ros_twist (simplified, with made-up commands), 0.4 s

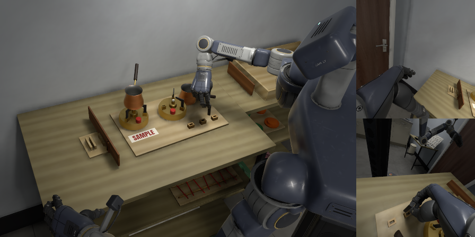R 382 -407 114, -22 -1 -98, -5 100 0, 0, tips 16 40 124, 23 55 125, 7 54 125, -10 42 56, -22 42 51. L 521 310 268, 31 -72 -62, -95 -24 -20, 96, tips 15 12 123, 21 -106 124, 4 -106 125, -13 -107 122, -28 -104 102. Base. Camera 160 736 1052, 21 -72 -67, -93 -35 8

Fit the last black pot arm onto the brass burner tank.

right_twist: {linear: {x: 0.078, y: 0.027, z: 0.025}, angular: {x: 0.00, y: -0.04, z: -1.19}}
right_gripper: {position: 0.000}
right_thumb: {thumb_x: 0.000, thumb_y: 0.000, thumb_z: 0.000}
right_index: {index_x: 0.000, index_y: 0.000, index_z: 0.000}
right_middle: {middle_x: 0.000, middle_y: 0.000, middle_z: 0.000}
right_ring: {ring_x: 0.000, ring_y: 0.000, ring_z: 0.000}
right_little: {little_x: 0.000, little_y: 0.000, little_z: 0.000}
left_twist: {linear: {x: 0.000, y: 0.000, z: 0.000}, angular: {x: 0.00, y: 0.00, z: 0.00}}
left_gripper: {position: 0.096}
left_thumb: {thumb_x: 0.000, thumb_y: 0.000, thumb_z: 0.000}
left_index: {index_x: 0.000, index_y: 0.000, index_z: 0.000}
left_middle: {middle_x: 0.000, middle_y: 0.000, middle_z: 0.000}
left_ring: {ring_x: 0.000, ring_y: 0.000, ring_z: 0.000}
left_little: {little_x: 0.000, little_y: 0.000, little_z: 0.000}
cmd_vel: {linear: {x: 0.000, y: 0.000}, angular: {z: 0.000}}
